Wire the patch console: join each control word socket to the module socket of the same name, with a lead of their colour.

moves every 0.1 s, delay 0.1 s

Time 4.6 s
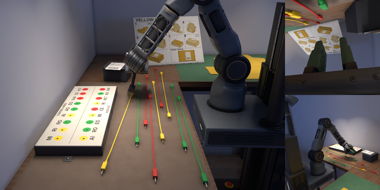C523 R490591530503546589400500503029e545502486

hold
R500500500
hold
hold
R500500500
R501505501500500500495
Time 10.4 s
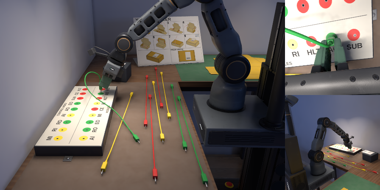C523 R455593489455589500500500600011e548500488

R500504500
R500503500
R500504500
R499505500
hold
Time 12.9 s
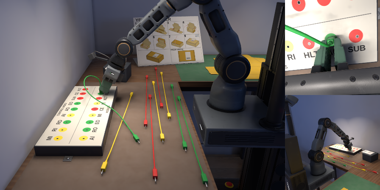C523 R455597489455589500500500600011e546501488

hold
R500498501500500500510
hold
hold
R500498500500500501500
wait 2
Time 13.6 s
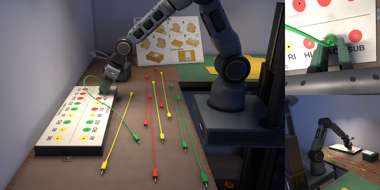C523 R455597489454589500500500600021e546501488

R505492500500500500507
R513475501
R518457501500501498500
R518444501500504495500
R518447493499509488500
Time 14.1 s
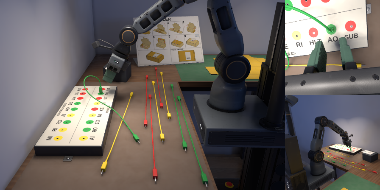C523 R462579489457590501502500600028e559496488

R519460481498516479500
R519475470496521474500
R520490461494523473500
R520500456491523472500
R519506454489522473500
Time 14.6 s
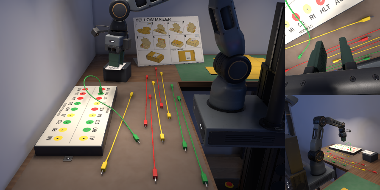C523 R472567472502600499539501592028e554498483

R518510453486522474500
R518512452484523475500
R517514454482522477500
R516516454480522479500
R514518455479522481500
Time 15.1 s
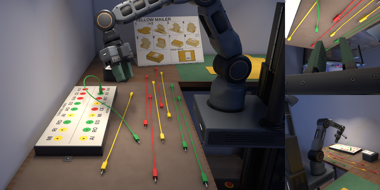C523 R482574446536585461573501568028e543503480

R513520456477523482500
R512523457476522484500
R511526457475521487500
R509530462480518491500
R507534472489511495500
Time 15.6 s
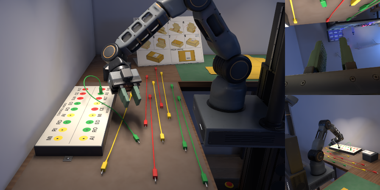C523 R488587423530549418594500535028e537507477

R504528483496504498500
R502514493
hold
hold
hold
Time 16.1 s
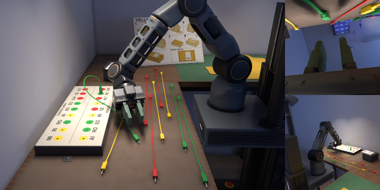C523 R489594419528546416595500532028e534510475

R500508496499499500500
R500517492499497500500
R500520492500496500500
R501520495500497500500
R501517498500498500500
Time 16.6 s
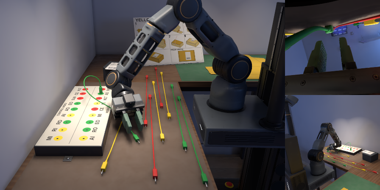C523 R489602416532545417593500536028e528516472

R500513499
R500507500
hold
hold
R500502500501500500472
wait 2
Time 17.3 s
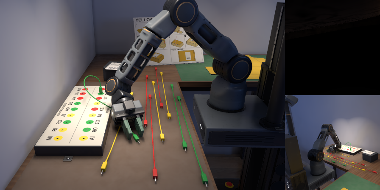C523 R489605416533545417593501537028e527518471

hold
hold
hold
hold
hold
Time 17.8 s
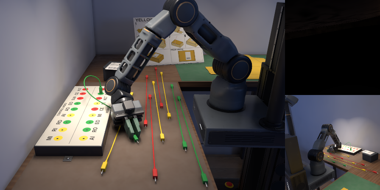C523 R489605416532545417593501537011e527518471

R499484501502499499500
R495467503505497501500
R487463506512490506500
R479471509519483510500
R473480510522480513500
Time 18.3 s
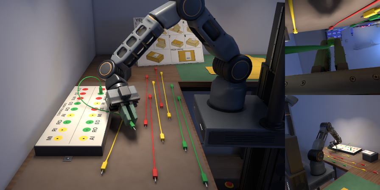C523 R484592418540561432586500550011e532513472

R470486511523480516500
R468492512521480518500
R466495512519479520500
R466497512518479521500
R465498513516480522500
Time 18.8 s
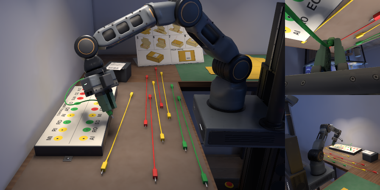C523 R466587425530593477560500580011e528519465

R464498515514480524500
R465497517512479525500
R466494519511478526500
R468494521509479526500
R473494525506479527500
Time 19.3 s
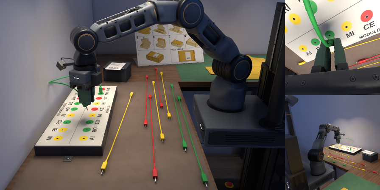C523 R447584435486599503525500597011e530516465

R477495529504479526500
R480504536502484520500
R483517539501490513500
R489525528500495507500
R497524511
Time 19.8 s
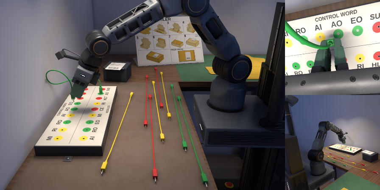C523 R436589452455589500500500600011e534510473

R500516502
hold
hold
hold
R499501501
R498503502
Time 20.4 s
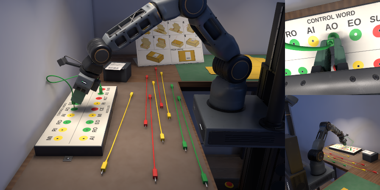C523 R436593453455589500500500600011e533511473

R499505501
R500506500
R500508500
R500511500
R500514500
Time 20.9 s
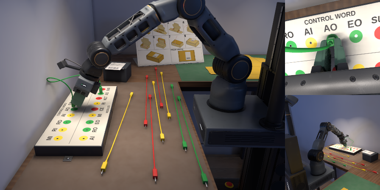C523 R436596453454589499500500600011e532513473

R500516500
R500515500
R500511500
R500505500
R500500500
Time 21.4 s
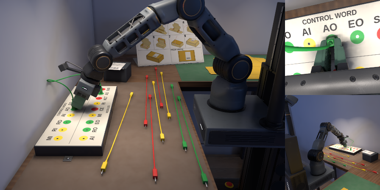C523 R436598453453588500500500600011e531513473

R500498500
hold
hold
R500501501
R500503500500500500510
hold
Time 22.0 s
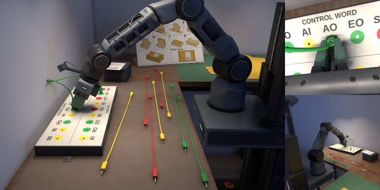C523 R436598453455589500500500600011e531513473

hold
hold
R500501500
hold
R501497501500500500507
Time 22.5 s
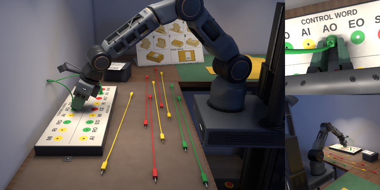C523 R436599453455589500500500600021e531513473

R508481501
R516463501
R520450500500503497500
R520447500500507492500
R524458500499515485500
